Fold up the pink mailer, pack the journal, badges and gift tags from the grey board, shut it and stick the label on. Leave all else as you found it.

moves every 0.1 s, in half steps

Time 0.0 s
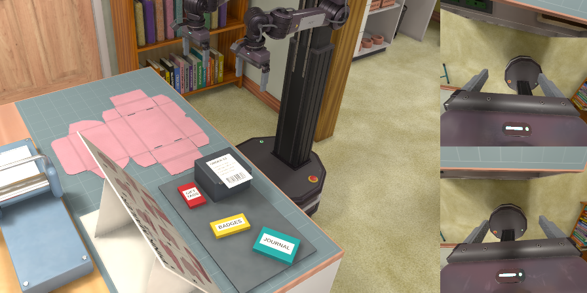C539 R485688612500600500436500577110e534638688 L534681560500600500436500577110e606637611

R501498502 L502498501
B503502499
B510505497
B519510495
B528516493
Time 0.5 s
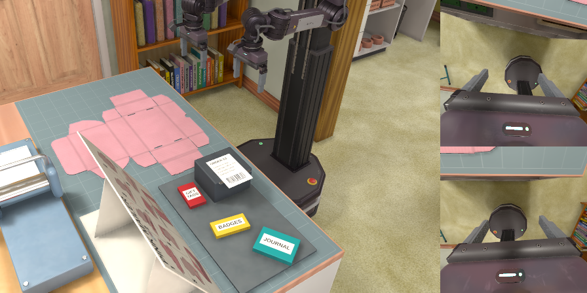C539 R483688609500600500437500578110e533638683 L531680557500600500437500578110e603637606

B536521490
B543523488
B547525487
B549527487
L501498504 B549527487
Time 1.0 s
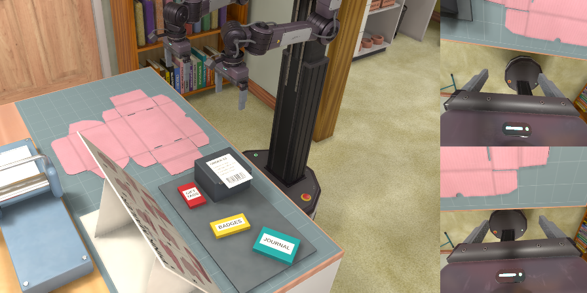C539 R468689585500600500441500581110e523638660 L514681530500600500441500581110e590637580

B547525487
B543523488
B538521490
R504498505 B531517491
B523513493
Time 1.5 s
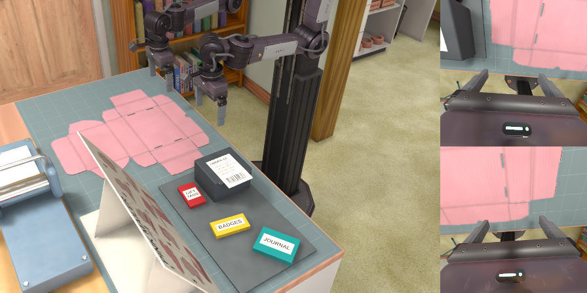C539 R456689567500600500444500583110e514638640 L499681511500600500445500583110e577637556

B514508496
hold
hold
hold
hold
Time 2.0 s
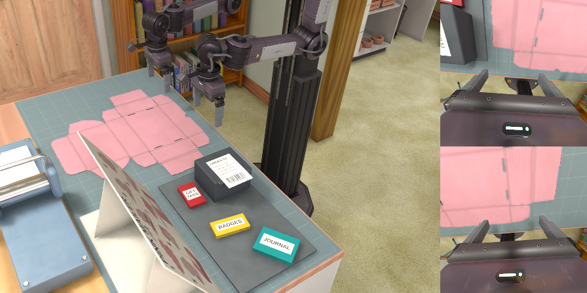C539 R456688566500600500445500583110e512638637 L499680510500600500445500583110e575637553

hold
hold
hold
hold
hold
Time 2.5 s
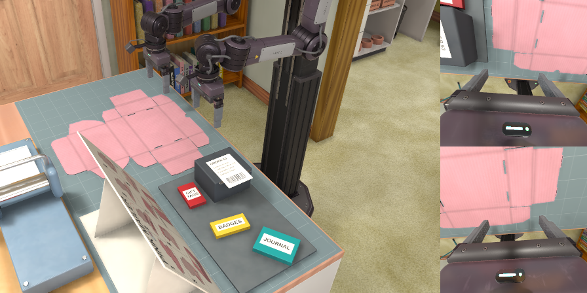C539 R455688565500600500445500583110e512638636 L498681509500600500445500583110e575637552

hold
R461506487498500499483 L463514480501500502484
R421514472498500499466 L422528456502500501467
R403516462498500499500 L405534447502500501500
R404516464498500499460 L405534447502500501460
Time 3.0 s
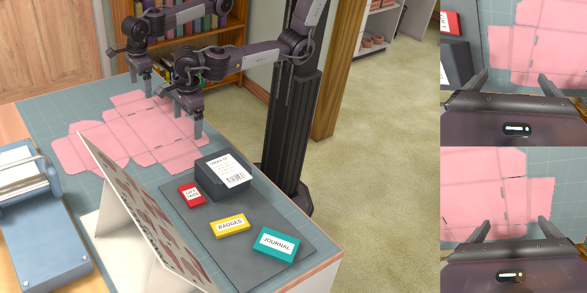C539 R441691561501600499445502583106e504636626 L484686502499600502445498583110e563636542

R409514469498500499460 L412530451503500503460
R414514471496500499460 L415528454501500504460
R421516473496500499467 L418530458501500504460
R430526477496500499500 L425536460501500504500
R456546484493500498500 L450554473504500505500
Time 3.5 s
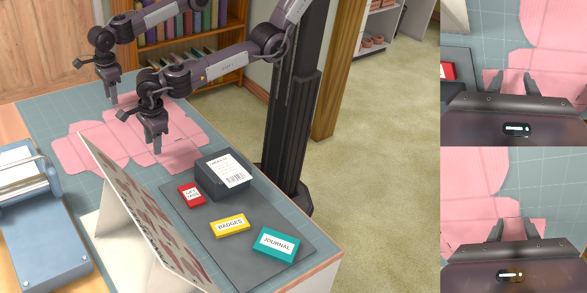C539 R417697552504600496445506583044e485626611 L460696489498600504445495583044e541626525

R484560494493502496500 L478568488506500507500
R502554499 L494560502506500507500
R506536500 L502542506
R507516502499500502500 L504520505
R505512503 L504512505
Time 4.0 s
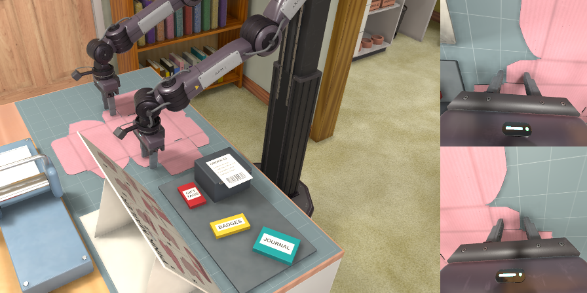C539 R414708550504600492445509583044e478620607 L456708487494600507445491583044e534619519

hold
hold
R510512497 L501512510
R512510492 L498510515
R516510485 L495510518
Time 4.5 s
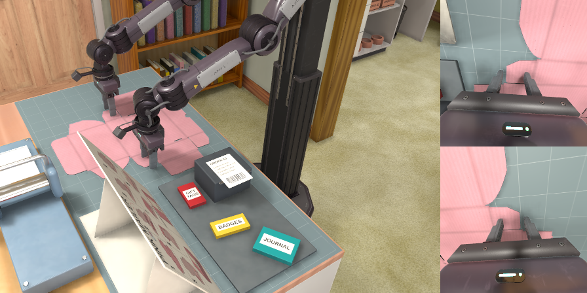C539 R414708550504600494446507584045e478620606 L456708487496600506445492583045e533619519

R520508482497498497500 L492506523502500501500
R518494484500498500500 L492494523500500500500
R515478487505498503500 L497478518494500495500
R518456484508498506500 L492456521490502495500
R520452484506498507500 L493454525491502498500
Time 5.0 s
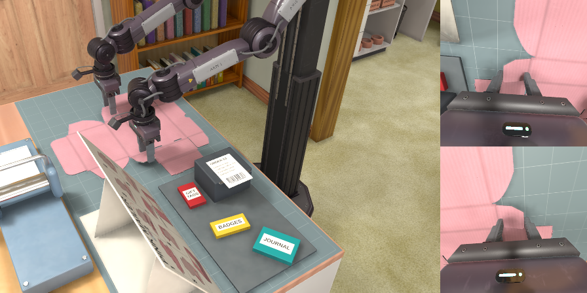C539 R416702547499600501445499584045e480622607 L454702489501600499444501583045e535621522

R509496503494498508500 L506496507495502510500
R493542525482500510500 L520542484497500520500
R498542513478500509500 L510540491501500523500
R508510491478502509500 L493510512501500523500
R514476483481502508500 L492476521500498521500
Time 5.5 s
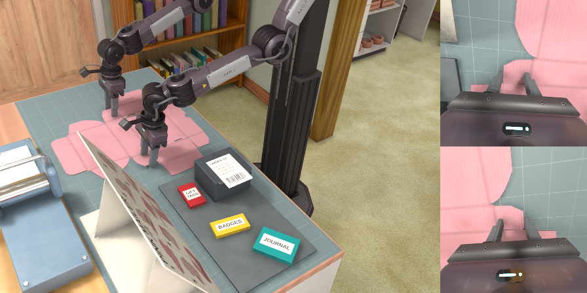C539 R416707548490599486446507584045e488628612 L455707488484599496444494583045e544627524

R516452483483500507500 L492452523501500518500
R525442472483500505500 L483444534503500516500
R532450461485500500500 L477450542504500513500
R531464455491500498500 L471462544505500509500
R531476451494500500500 L467476550504500507500
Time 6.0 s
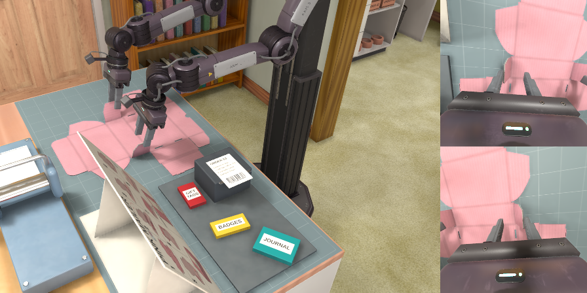C539 R421695541487596475445514583044e496631613 L451695496472596498445486582044e549631532

R535494450492502507500e506502500 L467496551497498509500
R536510452489502514500e509506510 L470512553492498515500
R535526462486502510500e508504506 L476524547497498518500
R526534469484502503500e502500499 L481534535503498516500
R515538481484502496500e493496496 L488538522508498512500
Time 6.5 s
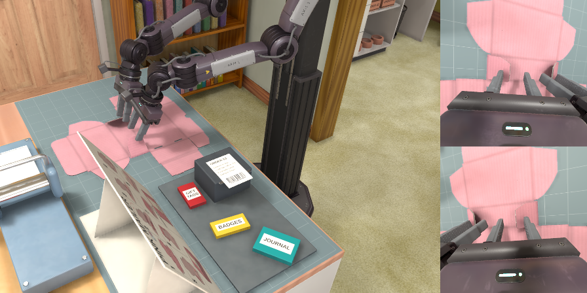C539 R430699528481592466446519582044e499632615 L442699509461592496446480582044e550632535

R506532492488500493500e489496497 L495532510511500509500
R502518499493500496500e489496497 L499518502
Re493498498
hold
hold
